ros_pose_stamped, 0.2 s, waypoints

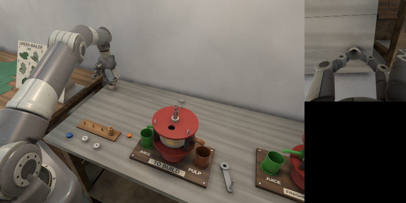R 678 431 63, 0 0 -100, -16 99 0, 23, tips 0 -25 175, 30 121 160, 0 21 178, -30 123 158. Base. Camera 98 -404 658, 60 51 -61, 63 -77 -3
pose: {position: {x: 0.6778, y: 0.4312, z: 0.0630}, orientation: {x: -0.082, y: 0.997, z: -0.001, w: 0.001}}
gripper: {position: 0.0226}
thumb: {thumb_x: 0.0000, thumb_y: -0.0247, thumb_z: 0.1754}
index: {index_x: 0.0303, index_y: 0.1215, index_z: 0.1599}
middle: {middle_x: 0.0000, middle_y: 0.0212, middle_z: 0.1779}
ring: {ring_x: -0.0303, ring_y: 0.1234, ring_z: 0.1583}
base: {forward: 0.0000, left: 0.0000, turn_left: 0.000}

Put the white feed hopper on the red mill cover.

pose: {position: {x: 0.6779, y: 0.4311, z: 0.0624}, orientation: {x: -0.082, y: 0.997, z: -0.001, w: 0.000}}
gripper: {position: 0.0040}
thumb: {thumb_x: 0.0000, thumb_y: -0.0218, thumb_z: 0.1754}
index: {index_x: 0.0303, index_y: 0.1245, index_z: 0.1570}
middle: {middle_x: 0.0000, middle_y: 0.0150, middle_z: 0.1780}
ring: {ring_x: -0.0303, ring_y: 0.1250, ring_z: 0.1571}
